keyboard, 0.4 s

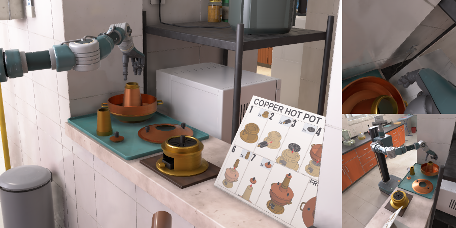R -168 424 1852, 1 100 0, 41 -1 91, 91, tips 15 -6 124, 23 99 126, 6 102 125, -10 40 66, -22 39 60. Base. Camera 629, 0 31 95, 100 0 0

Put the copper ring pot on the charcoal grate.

> f37 w1 x19 thumb 0 2 0 index 0 -5 0 middle 0 -6 0
